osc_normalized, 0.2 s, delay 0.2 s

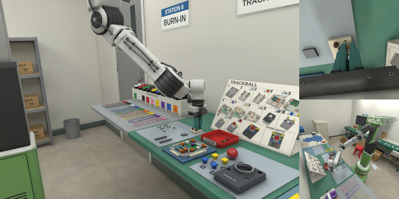R 772 -63 25, 0 0 -100, 100 1 0, 8. Base. Camera 15 -918 440, 47 86 -22, 87 -49 -5

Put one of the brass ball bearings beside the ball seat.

[0.001, 0.000, 0.006, 0.000, 0.000, 0.557, 0.99, 0.000, 0.000, 0.000]
